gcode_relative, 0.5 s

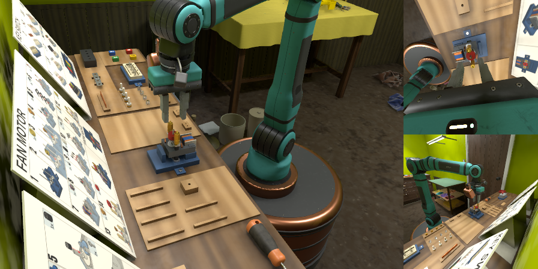R 603 132 130, 0 0 -100, 98 -17 0, 33. Camera 964 728 565, -49 -66 -57, -82 56 7

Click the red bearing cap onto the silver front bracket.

G91 G1 X-27.5 Y4.7 Z47.3
